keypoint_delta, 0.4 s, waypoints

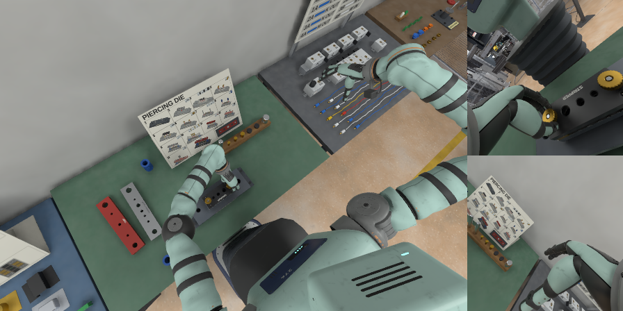R 362 541 447, 0 100 0, -61 0 79, 81, tips 13 -10 103, 20 89 104, 5 90 105. L 55 913 214, 1 100 0, -79 1 62, 23, tips 14 -23 105, 20 -58 105, 5 -57 106. Base. Camera 1844, 8 93 36, 100 -8 0

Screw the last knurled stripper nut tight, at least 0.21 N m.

R500499499t500500500i500500500m500500500 L502500499527499503467500500t500494499i500503500m500503499
